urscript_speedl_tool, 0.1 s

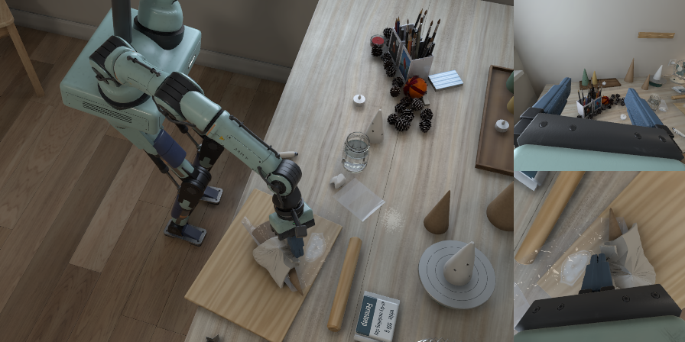R 77 1382 757, 15 94 -31, -89 -1 -45, 0. L 136 1049 1547, 87 8 -49, -50 16 -85, 94. Camera 1435, -1 81 58, 100 2 0

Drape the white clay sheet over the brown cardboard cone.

speedl(in_tool([0.019, -0.080, -0.029, 0.03, 0.04, 0.01]), a=5) # right
rq_move(183) # right
speedl(in_tool([0.000, 0.000, 0.000, 0.00, 0.00, 0.00]), a=5) # left
rq_move(0) # left
